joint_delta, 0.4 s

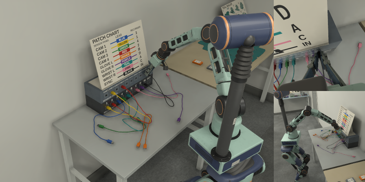R joints 22 43 23 88 -8 22 -18, 723 -13 148, 51 15 -85, 28 -96 0, 11. Torso joints 330. Base. Camera -663 936 1149, 70 -44 -57, -53 -85 0

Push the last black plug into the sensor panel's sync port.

R487518494470497504504489 B500500500
